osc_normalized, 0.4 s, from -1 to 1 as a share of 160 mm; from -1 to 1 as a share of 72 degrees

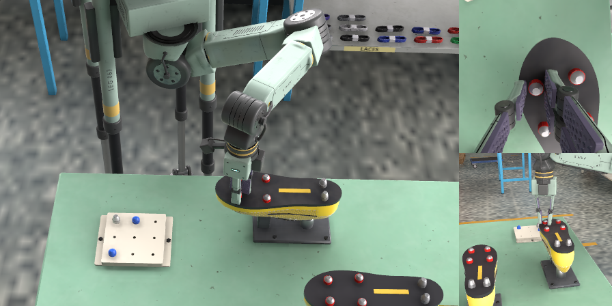R 655 19 156, 0 0 -100, -81 59 0, 21. Base. Camera 1589 -390 1460, -61 25 -76, 34 94 4

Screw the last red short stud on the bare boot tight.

[0.001, -0.002, 0.004, -0.003, 0.000, 0.647, 0.64, 0.000, 0.000, 0.000]
